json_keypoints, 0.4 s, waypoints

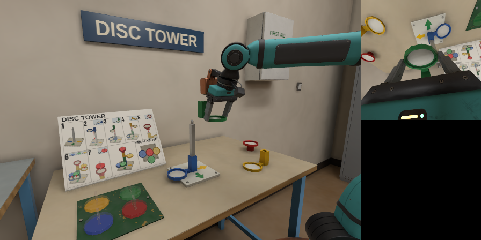R 341 292 261, 37 7 -93, -20 98 0, 82. Camera -235 631 369, 93 -31 -18, -32 -95 -2
{"arm": {"points": [296.4, 283.2, 372.6, 350.8, 241.8, 261.5, 330.3, 341.8, 261.1]}}

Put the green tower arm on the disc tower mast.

{"arm": {"points": [291.3, 334.9, 374.6, 344.0, 300.9, 263.2, 327.1, 387.3, 263.6]}}
